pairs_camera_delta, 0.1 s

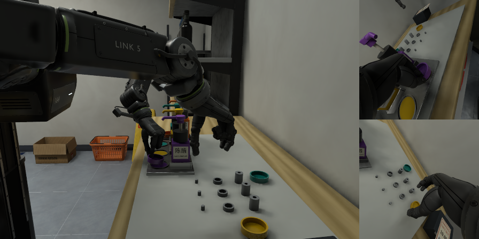R 65 58 530, 0 97 24, 88 -11 46, 59, tips 13 3 104, 20 75 105, 5 75 105, -8 33 55, -17 32 50. L -91 110 820, -3 99 13, -81 -10 57, 0, tips 14 -32 105, 15 -43 105, 5 -38 53, -9 -36 47, -18 -35 43. Base. Camera 1217, 0 -97 -24

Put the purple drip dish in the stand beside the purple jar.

R: position x=+0 y=+1 z=-1 grip=+1 thumb thumb_x=+0 thumb_y=+0 thumb_z=+0 index index_x=+0 index_y=+0 index_z=+0 middle middle_x=+0 middle_y=-1 middle_z=+0 ring ring_x=+0 ring_y=+0 ring_z=+0 little little_x=+0 little_y=+0 little_z=+0 | L: position x=+12 y=+6 z=+2 rotation rx=+3.0 ry=-0.4 rz=+1.8 thumb thumb_x=+2 thumb_y=-11 thumb_z=-4 index index_x=+1 index_y=+7 index_z=-2 middle middle_x=+0 middle_y=+0 middle_z=+0 ring ring_x=+0 ring_y=+1 ring_z=+0 little little_x=+0 little_y=+0 little_z=+0 | base forward=+0 left=+0 turn_left=+0.0
